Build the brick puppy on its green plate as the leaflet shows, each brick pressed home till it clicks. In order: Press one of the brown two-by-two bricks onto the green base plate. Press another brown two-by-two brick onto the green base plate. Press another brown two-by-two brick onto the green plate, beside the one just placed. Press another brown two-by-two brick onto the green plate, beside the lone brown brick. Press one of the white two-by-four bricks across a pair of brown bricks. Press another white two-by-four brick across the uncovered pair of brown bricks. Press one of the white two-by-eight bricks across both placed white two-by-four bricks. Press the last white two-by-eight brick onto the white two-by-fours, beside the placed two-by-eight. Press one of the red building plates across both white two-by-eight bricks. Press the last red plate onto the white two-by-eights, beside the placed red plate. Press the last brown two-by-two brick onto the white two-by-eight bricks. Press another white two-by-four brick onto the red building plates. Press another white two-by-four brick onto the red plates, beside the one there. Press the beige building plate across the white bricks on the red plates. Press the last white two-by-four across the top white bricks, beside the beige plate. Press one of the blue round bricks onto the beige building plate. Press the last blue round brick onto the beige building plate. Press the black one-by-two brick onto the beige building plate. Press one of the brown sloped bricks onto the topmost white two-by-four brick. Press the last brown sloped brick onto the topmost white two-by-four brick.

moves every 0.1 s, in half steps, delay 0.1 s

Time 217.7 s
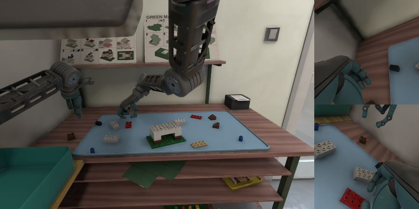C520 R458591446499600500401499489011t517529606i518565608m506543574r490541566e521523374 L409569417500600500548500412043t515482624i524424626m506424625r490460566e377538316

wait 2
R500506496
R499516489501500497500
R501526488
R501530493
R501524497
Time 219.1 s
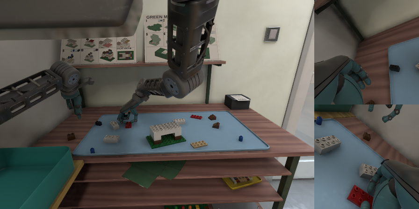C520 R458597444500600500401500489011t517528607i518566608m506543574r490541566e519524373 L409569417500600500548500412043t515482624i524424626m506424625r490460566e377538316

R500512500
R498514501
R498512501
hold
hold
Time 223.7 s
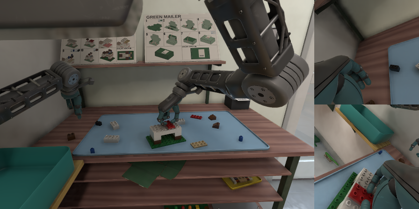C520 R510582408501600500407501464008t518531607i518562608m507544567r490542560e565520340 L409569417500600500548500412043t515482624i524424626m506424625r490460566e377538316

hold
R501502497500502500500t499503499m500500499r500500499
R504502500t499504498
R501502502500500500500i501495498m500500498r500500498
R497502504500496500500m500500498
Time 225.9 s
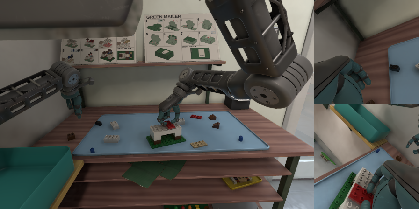C520 R510582408500600500405500469008t517531607i518562608m507544565r490543558e566520338 L409569417500600500548500412043t515482624i524424626m506424625r490460566e377538316

R500504496
R502504499500502500500
R502504504500504500500
R499504503500500500500
R496502500500494500500
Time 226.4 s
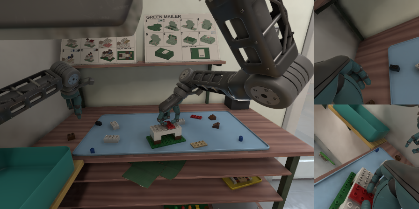C520 R510582408500600500404500471008t517531607i518562607m507544565r490543558e566520338 L409569417500600500548500412043t515482624i524424626m506424625r490460566e377538316

R499502498500498500500
R504502498500504500500t501504498r500500499
R503502501500502500500
R499502503500494500500
R499502503500496500500
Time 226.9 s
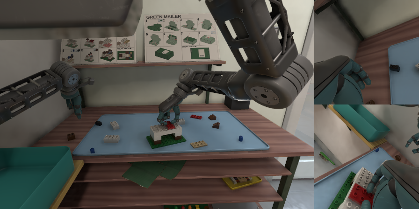C520 R510582408500600500405500469008t517531607i518562608m507544565r490543557e565520339 L409569417500600500548500412043t515482624i524424626m506424625r490460566e377538316

R500502500
R500502500500504500500
hold
hold
R499502498
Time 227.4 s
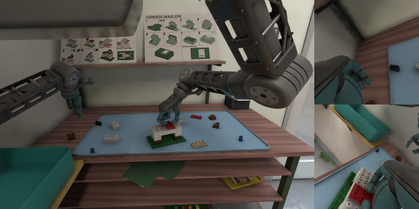C520 R510582408500600500405500470008t517531607i518562608m507544565r490543557e566520338 L409569417500600500548500412043t515482624i524424626m506424625r490460566e377538316

R501506497
R499512494
R500516491
R501520488
R500522487t502505498m500501499
R501526484t502506498i501494498m500501498r500500499
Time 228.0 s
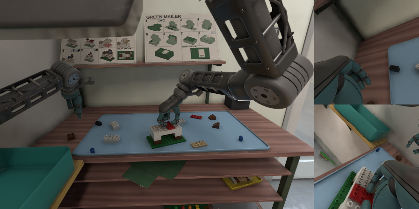C520 R510583408500600501405500470008t517531606i518563607m507544565r490543557e566520338 L409569418500600500548500412043t515482624i524424626m506424625r490460566e377538316

R500530482t501508497i501492498
R499532480
R500534478
hold
R500536478t502508498
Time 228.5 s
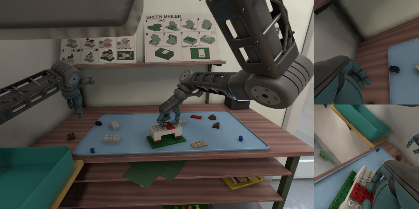C520 R511584408499600501405500470008t516531605i518563606m507545563r490543556e566520337 L409569418500600500548500412043t515482624i524424626m506424625r490460566e377538316

hold
hold
R499536476
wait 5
R498520487t501504499i501495499
R498504496t500499500i500499500
R498496501499498498500i500501500
R497484504
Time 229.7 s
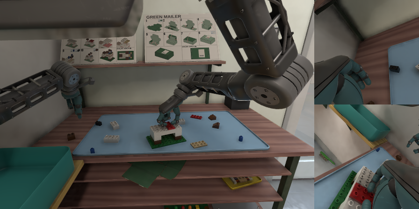C520 R510584408500600500405500470009t516530605i518563606m507545563r490543556e565520338 L409569417500600500548500412043t515482624i524424626m506424625r490460566e377538316

R498460505
R500444504t500499500m500500501
R500446500t500498501i499500501m500499505r500498505
R500460500i500501501m500498507r500497506
R500478500t501499501i500501501m500499507r500498506
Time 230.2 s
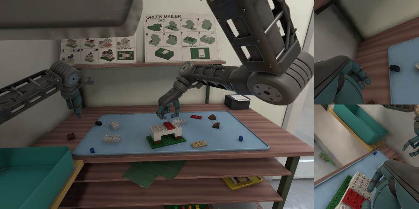C520 R510575408500600500405501469011t516529605i518564606m507545565r490542557e568518339 L409569417500600500548500412043t515482624i524424626m506424625r490460566e377538316

Ri500501501m500500505r500500505
Rm500500504
Rr500500502
Rr500500501
R502500504500504500500r500500501
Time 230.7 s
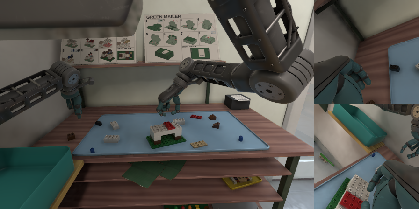C520 R510572408500600500405500469012t517528606i518566607m507543574r490540565e569517339 L409569417500600500548500412043t515482624i524424626m506424625r490460566e377538316

R507500510500514500500
R516502519500524500500
R525502528500536500500
R531502536500546500500
R536502542500554500500
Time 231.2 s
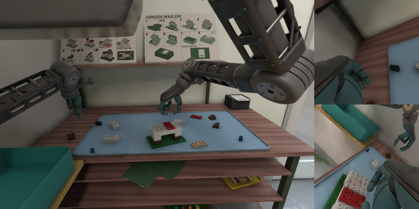C520 R514572413500600500401500488012t517528606i518566607m507543574r490540566e569517336 L409569417500600500548500412043t515482624i524424626m506424625r490460566e377538316

R540504545500558500500
R541502547500562500500
R541502547500562500500e491512478
R539502548502562499500
R538504546502560499500
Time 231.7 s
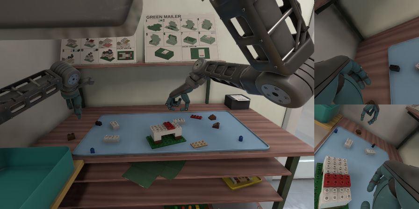C520 R524572424500600499408500539012t517528606i518566607m507543574r490540566e568519331 L409569417500600500548500412043t515482624i524424626m506424625r490460566e377538316

R539502548502560499500
R541506547501560502500
R539512548501562502500
R538518546500562500500
R538522546502560499500e460528504
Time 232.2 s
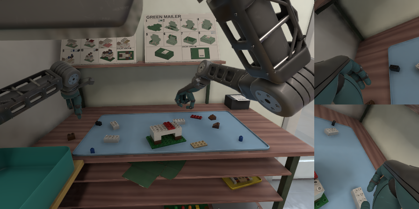C520 R534574436499600499441500580012t517528606i518566607m507543574r490540566e563523330 L409569417500600500548500412043t515482624i524424626m506424625r490460566e377538316

R539524548502560499500e452532510
R538528546502562499500
R539528548499562498500
R539530548499560498500
R540528550500560500500
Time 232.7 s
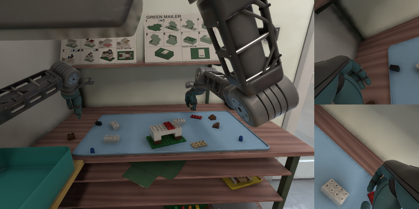C520 R543580446499600500484500599012t517528606i518566607m507543574r490540566e553529333 L409569417500600500548500412043t515482624i524424626m506424625r490460566e377538316

R539528548502562499500
R536528542502558499500
R530524539501550497500
R526522532499540498500
R519518526499532498500
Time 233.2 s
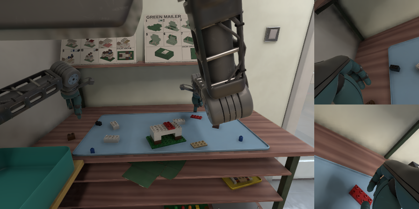C520 R553588458499600500537500593012t517528606i518566607m507543574r490540566e537533346 L409569417500600500548500412043t515482624i524424626m506424625r490460566e377538316

R514516515500522500500
R506512508500512500500
R504508503
hold
hold
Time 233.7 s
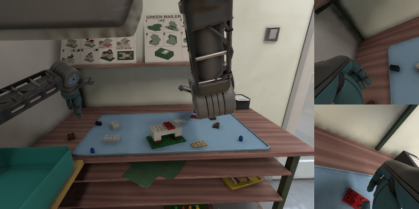C520 R556591461499600500549500587012t517528606i518566607m507543574r490540566e535533350 L409569417500600500548500412043t515482624i524424626m506424625r490460566e377538316

hold
R500508504
R499516507501500497500
R497526508
R498530505
R499526503
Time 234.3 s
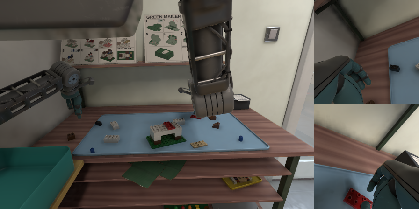C520 R556594462501600500549499587012t517528606i518566607m507543574r490540566e534533351 L409569417500600500548500412043t515482624i524424626m506424625r490460566e377538316

R501514502
R500506500
hold
hold
hold
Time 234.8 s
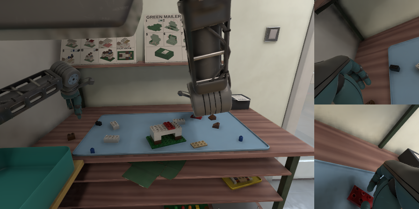C520 R556597463501600500549499587012t517528606i518566607m507543574r490540566e533533352 L409569417500600500548500412043t515482624i524424626m506424625r490460566e377538316

R502506499498500501500
R502512499
R500514500
R498510501
hold
hold
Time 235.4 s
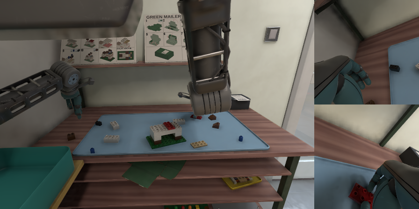C520 R556600463500600500549500587011t517528606i518565607m507543574r490540566e533532353 L409569417500600500548500412043t515482624i524424626m506424625r490460566e377538316

R500502500
hold
Ri499501501
Rt500505500i500496501
R500500500
R499500498i500496500
R499500498t500499500i500499500
Rt501501499i501497499m500500499r500500499
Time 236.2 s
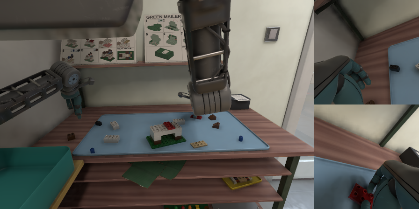C520 R556599463500600500549500587008t517531607i518563608m507543574r490540566e533532353 L409569417500600500548500412043t515482624i524424626m506424625r490460566e377538316

Rt501503498i501496498m500500497r500500497
hold
Rt500504498i500496498m500500497r500500497
Rm500500497r500500497
Rm500500497r500500497
